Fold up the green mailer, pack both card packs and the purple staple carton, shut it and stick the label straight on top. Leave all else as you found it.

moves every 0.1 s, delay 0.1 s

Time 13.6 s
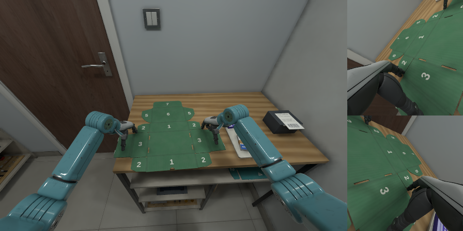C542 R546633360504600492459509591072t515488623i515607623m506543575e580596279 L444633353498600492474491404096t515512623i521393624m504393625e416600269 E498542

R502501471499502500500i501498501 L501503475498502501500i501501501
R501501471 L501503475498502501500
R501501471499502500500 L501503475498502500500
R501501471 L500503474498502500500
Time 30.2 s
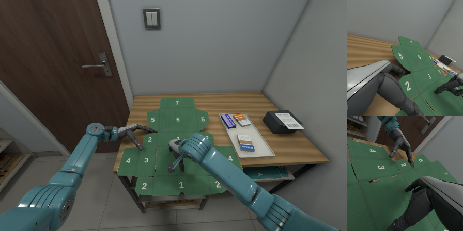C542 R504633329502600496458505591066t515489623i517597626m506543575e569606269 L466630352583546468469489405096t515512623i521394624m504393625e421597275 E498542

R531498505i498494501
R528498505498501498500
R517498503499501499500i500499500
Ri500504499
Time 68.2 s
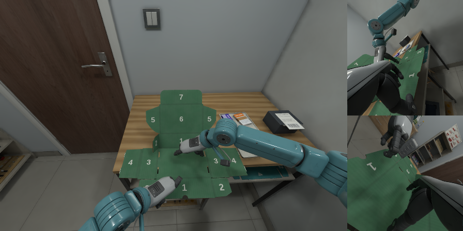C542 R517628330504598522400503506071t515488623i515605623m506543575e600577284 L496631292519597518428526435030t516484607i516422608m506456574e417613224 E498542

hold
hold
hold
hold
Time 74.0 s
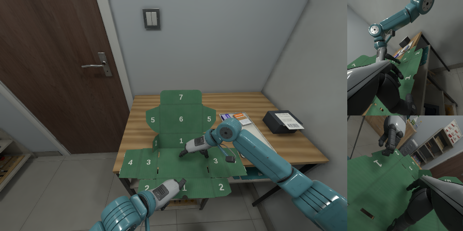C542 R522633331504599514400503506071t515488623i515605623m506543575e590595273 L499635292521596520430529435030t516484607i516422608m506456574e419614222 E498542

R501516500 L501516501502499498500
R501516500499500497500 L504510509501497499500
L508503516500494499500
L508494516500494500500
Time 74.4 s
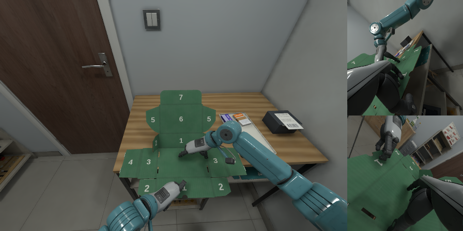C542 R521635332501599515400500506074t515487622i514607622m506543575e591596273 L501641294523595523433532433029t516484607i516422607m506456574e420614220 E498542

Ri502498501 L506487511
Rt501502501i503497501 L503481508501499499500
L501478508501501498500
Ri503495502 L501474512502506497500
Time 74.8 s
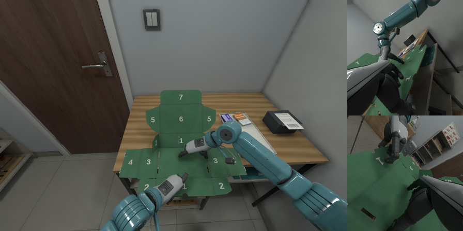C542 R521634331501599515400500506074t515486622i514607622m506543575e590596273 L503635298523594525436533431030t516484607i516422608m506456574e426615222 E498542

Rt501503501i503493503 L502471518503512497500
Ri503490504 L502473523504516497500
Rt501503501i503489504 L502479527503518497500t498498499
Ri503487504 L502487528504518499500
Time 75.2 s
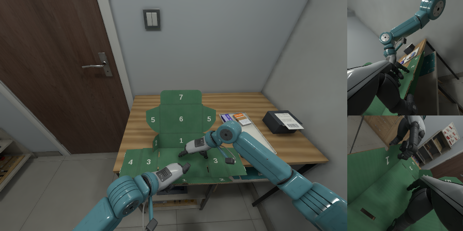C542 R521634332501599515400500506073t515486622i514606623m506543575e590596273 L504625305531592524427539445031t517485607i516422608m506456574e421614235 E498542

Rt501504501i503487504 L501493527505517503500t497498499
Ri503486503 L502500524507516507500
Ri504486504 L502504522508515509500
Rt501506502i504485504 L501509520510514510500
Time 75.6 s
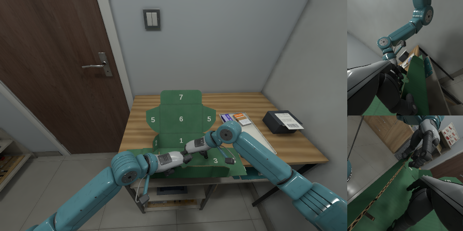C542 R521634332500599515400500506073t515486622i515605624m506543575e590596273 L505623314531592524414538467030t517484607i516422608m506456574e414608253 E498542

L501514519511512510500t497499499
Rt501507502 L500518518510507509500
L500519516508503508500
Rt501507502 L500514512t497500500
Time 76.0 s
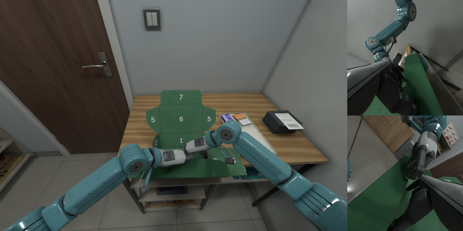C542 R521634332500599516400499506073t515486622i515605624m506543575e590596273 L506627320524592532406530483029t517483607i516422608m506456574e414604262 E498542

Rt501507502 L500510508
Rt502508502i505485504 L499502502497501497500t495501500
Rt502507501 L499494496494501493500
Rt501506501 L498490492492497491500t495501500
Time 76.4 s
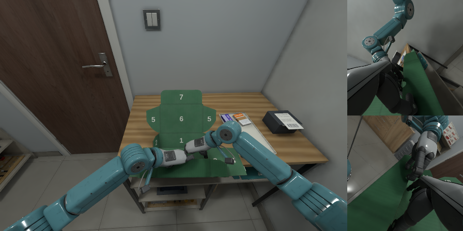C542 R521634332501599516400500507073t515486622i515605624m506543575e590596273 L506627320522592533406529483029t516483607i516422608m506456574e415604263 E498542

L498489489491492490500
L498492487490489490500
L497494486491488491500t500501500
L493498483492488493500
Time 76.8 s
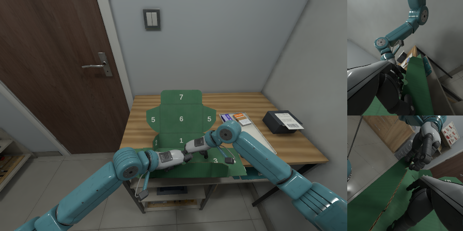C542 R521634332501599515400500507071t516488622i515605624m506543575e590596273 L505622314531592524413538467029t513483607i516422608m506456574e414606257 E498542

L489501481494487494500t502501500
L487503483496489496500
L488504486497491498500t502501500
L493503492t502500500
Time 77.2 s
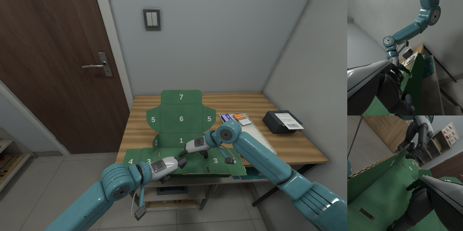C542 R521634332501599516400500507071t516488622i515605624m506543575e590596273 L501622307534591523423541451030t514484607i516422608m506456574e412610244 E498542

Lt501500500
hold
Rt500505501 L500501501
hold
hold
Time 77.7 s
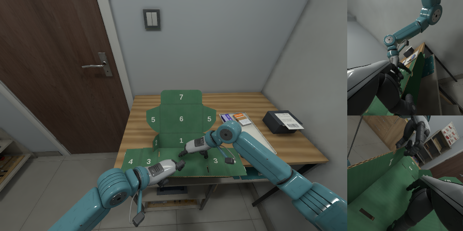C542 R521634332501599515400500507071t516488622i515605624m506543575e590596273 L499623305533591523425541448030t516484607i516422608m506456574e412611240 E498542

hold
L500501502
hold
L500501502
hold
hold
hold
hold
hold
Rt499505501
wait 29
L490498496499502502500t500502502i499498502
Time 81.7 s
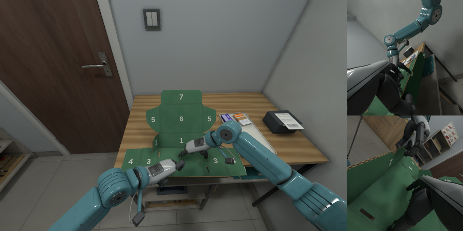C542 R521634332501599515400500507071t515488622i515605624m506543575e590596273 L499623305533591523425541448030t516484607i516422608m506456574e411611240 E498542

L478495491498505505500t499507510i499492511e479491501
L467492486496507507500t499510515i499490517
L462491484495509507500t499515514i500486514
L459491482495510508500t500517508i500484506
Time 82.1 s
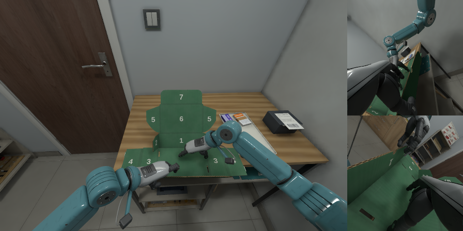C542 R521634332501599515400500507071t515488622i515605624m506543575e590596273 L491621301529594519420535452041t515491617i515413619m506456574e404607240 E498542

L458492482494510510500t502516502i501486499
L458496485494509512500t501509499
Rt500505501 L458503490493508513500t500505498
L460515496494504512500t499503499
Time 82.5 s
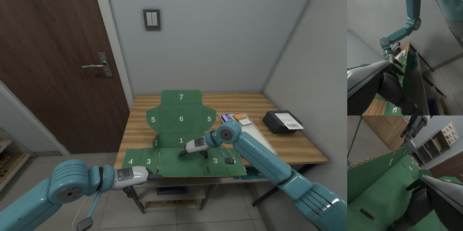C542 R521634332501599515400500507071t515488622i515605624m506543575e590596273 L474618293518598509410520462068t516509624i515396624m506456574e387594242 E498542

L464524501496499511500
L473531508501496510500
L483531516505496509500
L491520526504499506500
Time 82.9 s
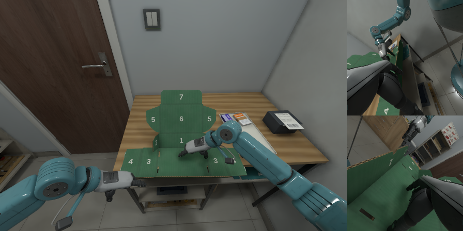C542 R521634332501599515400500507071t515488622i515605624m506543575e590596273 L458626293502600504408503462072t515512623i516395623m506456574e379587239 E498542

L495506534501502503500
L503496538498504500500
L511492537497506499500
L522491532496508498500i499499500
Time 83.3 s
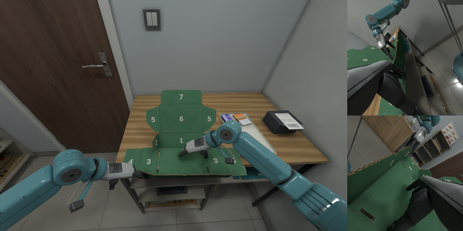C542 R521634332501599515400500507071t515488622i515605624m506543575e590596273 L456631305497600506407499463072t515512623i516395624m506456574e384590246 E498542

L530493525495508498500
L535497515495508498500i499498499
L536500505495508499500
L531504497496507499500i499497498
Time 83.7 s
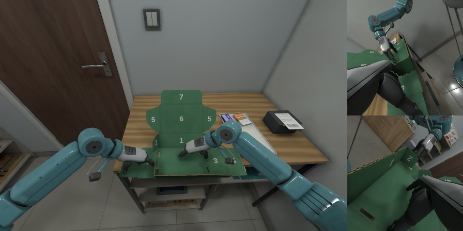C542 R521634332501599515400500507071t515488622i515605624m506543575e590596273 L467628315500600500403500475071t515512623i515396624m506456574e395593262 E498542

L524505493497505499500i499496498
L512504494498503499500i500498499
L503502499i501500500
L491499505501498500500i501503501
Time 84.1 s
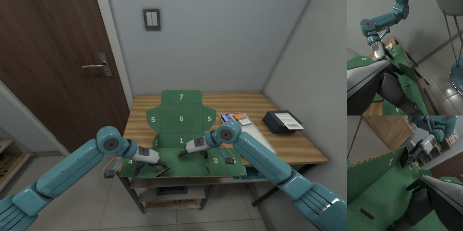C542 R521634332501599515400500507071t515488622i515605624m506543575e590596273 L477629313501600495402500482072t515512623i514394623m506456574e402595266 E498542

L481497508502495501500i501505502
L471497506504493501500i501507502
L465498502504493501500i501507502
L466495494504494501500i500499501
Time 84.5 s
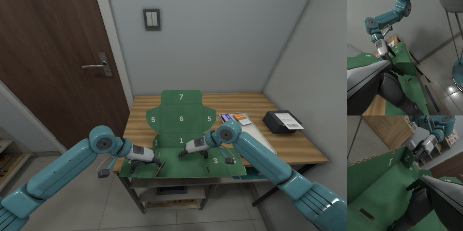C542 R521634332501599515400500507071t515488622i515605624m506543575e590596273 L470628315500600499403500477070t515512623i515399624m506456574e397593263 E498542

L470491488503495501500i500494499
L478491486502496501500i500493499
L486493489501497501500
L493497495
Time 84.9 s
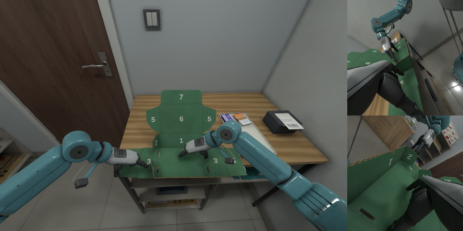C542 R521634332501599516400500507071t515488622i515605624m506543575e590596273 L458625311499600504405500469071t515512623i515396624m506456574e386589254 E498542

hold
Rt499505501 L500501501500500500500
hold
hold
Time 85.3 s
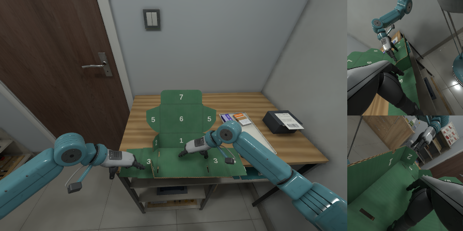C542 R521634332501599515400500507071t515488622i515605624m506543575e590596273 L456624309498600504405500468071t515512623i516396624m506456574e384588252 E498542

L500500502
hold
hold
hold
hold
hold
hold
hold
hold
hold
Rt500505501 L500501501
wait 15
L497502501502494496500t500499501i500502501e496503485
L494504501505488491500t500494501i500508501
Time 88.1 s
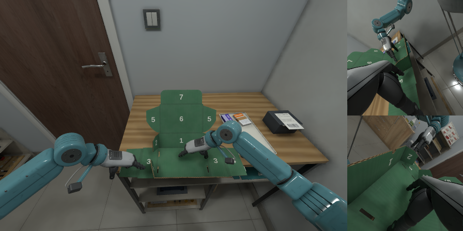C542 R521634332501599515400500507071t515488622i515605624m506543575e590596273 L456624309499600505406500467071t515512623i516396624m506456574e384588252 E498542

L492506500506485489500t500488502i500512501
L492505501506485489500t500486501i500512496
L492505501507485489500i500510491
L492505501507485490500t500495499i500511484
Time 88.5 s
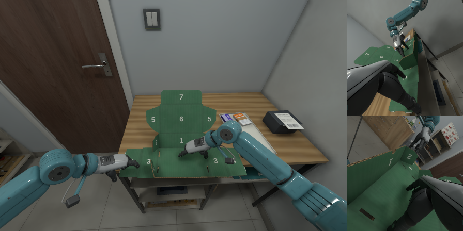C542 R521634332501599515400500507071t515488622i515605624m506543575e590596273 L453625310512598514416518449050t515499626i516412624m506456574e380588240 E498542

L492506500506485490500t500498497i500508488
L493507501506485489500t500494492i500504492
L493511501506485489500t500489484i500502496
L493516502506486490500t501488488i500501500
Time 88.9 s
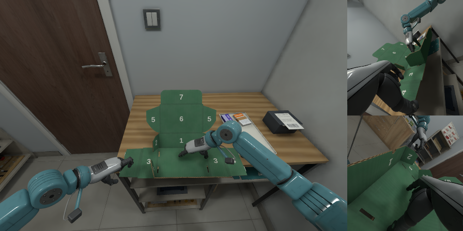C542 R521634332501599515400500507071t515488622i515605624m506543575e590596273 L451627310523593527433535435038t516492621i516421609m506456574e380589226 E498542

L494524502504490494500t501488500i502510497m500500498
L496529504502495497500t499503501i500500499m500500499
L500524510t499501496i500501499
L503515516t500502493i499495501m500500501
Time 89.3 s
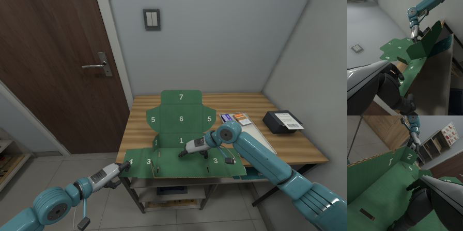C542 R521634332501599515400500507071t515488622i515605624m506543575e590596273 L449637311527590535445544429028t516484614i517426607m506456573e384593218 E498542

L505505519t500500494
L505496518
L504485512500502500500
L503477505500504500500
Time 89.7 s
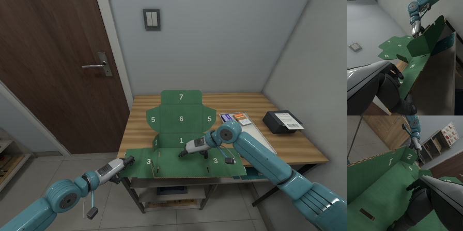C542 R521634332501599515400500507071t515488622i515605624m506543575e590596273 L451638318527590535444544430030t516484607i516423608m506456574e387596224 E498542

L506470501500505500500
L510465500500506500500
L516463501499507500500t500499500
L522462502499508500500
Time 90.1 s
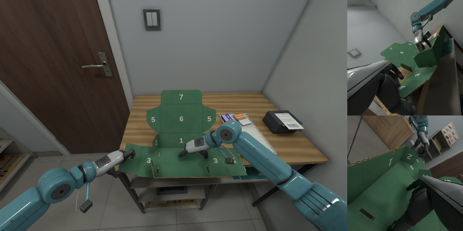C542 R521634332501599515400500507071t515488622i515605624m506543575e590596273 L454624318529590533439544434030t516484607i516422608m506456574e383593228 E498542

L528464504500508500500
Rt499505501 L531469506500507500500e514511529
L528477507500506500500e516511526
L522485506500505500500
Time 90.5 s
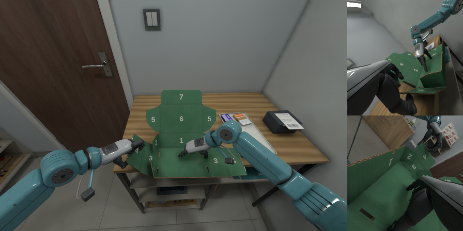C542 R521634332501599515400500507071t515488622i515605624m506543575e590596273 L465610319532590529432544441030t516484607i516422608m506456574e386594239 E498542

L512493503t501500499
L503500502
L492507500499498499500
L483515498499496499500
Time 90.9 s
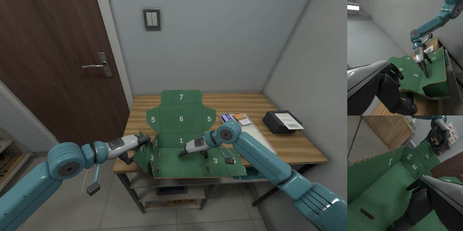C542 R521634332501599515400500507071t515488622i515605624m506543575e590596273 L469608320533590528430544443029t516484607i516422608m506456574e389596244 E498542

L475523496500495500500
L470528496500494500500
L469532498500493500500t499500500
L471534500500492500500
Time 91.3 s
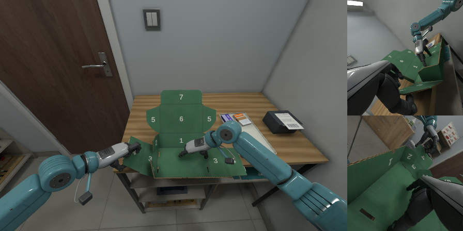C542 R521634332501599515400500507071t515488622i515605624m506543575e590596273 L459617318532590531435544438029t517483607i516422608m506456574e384593235 E498542

L468526500500494501500
L464513501500496501500
L473492501500499500500
L486475501499502500500
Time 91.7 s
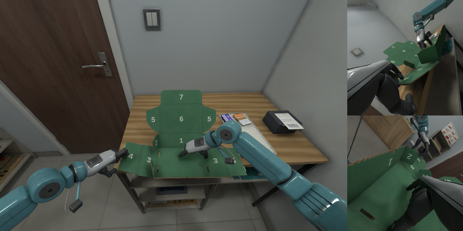C542 R521634332501599515400500507071t515488622i515605624m506543575e590596273 L445625318529590533440544433029t516483607i516422608m506456574e378586228 E498542

L496472501499503500500
Rt500505501 L500478501500503500500
L502489501
L501497501e501502500
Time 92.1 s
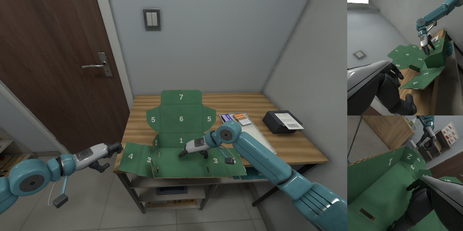C542 R521634332501599515400500507071t515488622i515605624m506543575e590596273 L443615318530590532437544436029t516483607i516422608m506456574e372577229 E498542

hold
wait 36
Lt501501502i500498503m500500502
Lt502506510i500491512m499498516
Lt502515516i502481516m498484537
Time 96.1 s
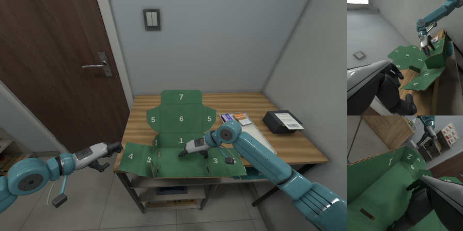C542 R521634332501599515400500507071t515488622i515605624m506543575e590596273 L443614318530590532437544436030t516484607i516422609m506456575e372578229 E498542

Lt498523514i503477512m498451546
Lt498521507i505486505m499442533
Lt500513501m500460513
Lt500506499i503498500m500479501
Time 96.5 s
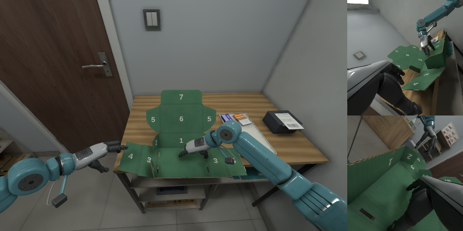C542 R521634332501599515400500507071t515488622i515605624m506543575e590596273 L443614318530590532437544436085t516506624i519396625m504415624e372578229 E498542

Lm500491499
hold
hold
hold
